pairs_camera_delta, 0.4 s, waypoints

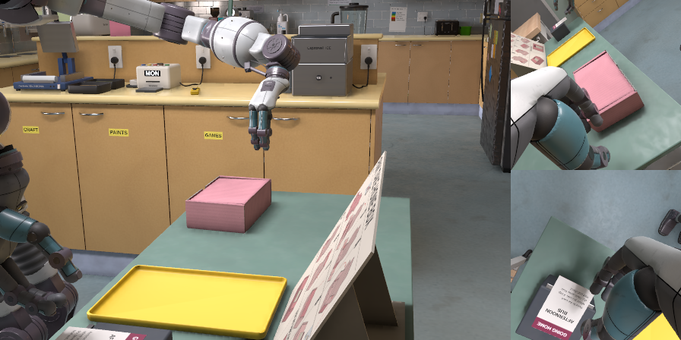R -263 155 798, 77 63 -7, -56 73 39, 40, tips 21 28 153, 30 88 154, 6 88 155. L 20 -78 1606, 2 97 26, 30 -25 92, 32, tips 21 -32 153, 30 -84 155, 6 -84 155. Base. Camera 1269, -2 -97 -26

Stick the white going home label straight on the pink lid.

R: position x=-12 y=+11 z=-24 rotation rx=-0.9 ry=-2.8 rz=-2.9 grip=-1 thumb thumb_x=+0 thumb_y=+0 thumb_z=+0 index index_x=+0 index_y=+1 index_z=+0 middle middle_x=-1 middle_y=+0 middle_z=+0 | L: position x=+0 y=+0 z=+0 rotation rx=+0.1 ry=+0.0 rz=+0.0 grip=+1 thumb thumb_x=+0 thumb_y=+0 thumb_z=+0 index index_x=+0 index_y=+0 index_z=+0 middle middle_x=+0 middle_y=+0 middle_z=+0 | base forward=+0 left=+0 turn_left=+0.0
